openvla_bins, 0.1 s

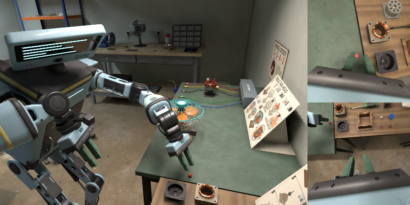R -184 176 644, 46 82 34, -13 44 -89, 27. L 145 259 852, 43 90 8, -62 36 -70, 27. Base. Camera 1467, -4 -90 -43

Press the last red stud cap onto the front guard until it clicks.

128 128 128 128 128 128 62 128 128 128 128 128 128 63 128 128 128
